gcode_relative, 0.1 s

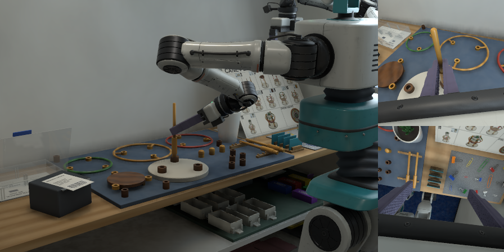R 435 -220 304, 0 0 -100, 0 -100 0, 128. L 483 264 132, 76 42 -50, 49 -87 0, 8. Base. Camera -727 1308 552, 72 -65 -25, -67 -74 0

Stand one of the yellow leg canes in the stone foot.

T2 G91 G1 X0.1 Y0.0 Z-2.1 A0.0 B0.0 C0.0 S0.0
